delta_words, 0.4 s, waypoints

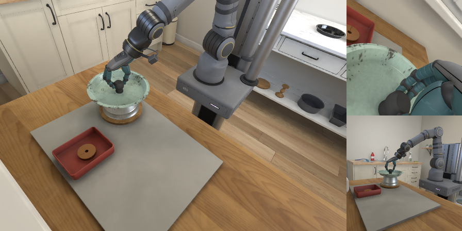R -135 418 514, -1 100 -1, -94 -1 -34, 23, tips 5 21 103, 19 57 105, 3 57 104. Base. Camera 555, 9 73 68, 99 -12 0

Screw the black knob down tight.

R right 1 down 2 near 1 tipaway 0 close 15t520533485i498479492m500489497 B500500500
